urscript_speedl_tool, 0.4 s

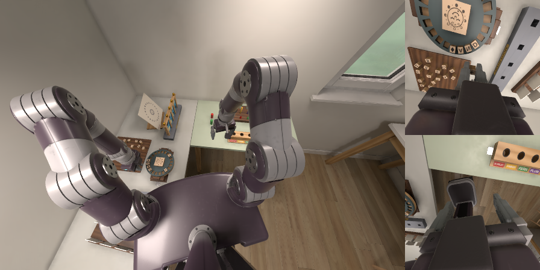R 107 636 384, 0 100 0, 97 0 23, 94. L -345 719 230, 0 100 0, -5 0 -100, 16. Base. Camera 1645, 0 86 52, 100 0 0

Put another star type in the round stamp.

speedl(in_tool([0.001, 0.001, 0.001, 0.00, 0.00, 0.00]), a=5) # right
rq_move(0) # right
speedl(in_tool([0.138, 0.015, 0.039, -0.01, 0.00, 0.92]), a=5) # left
rq_move(255) # left
set_base([0.000, 0.000, 0.000])
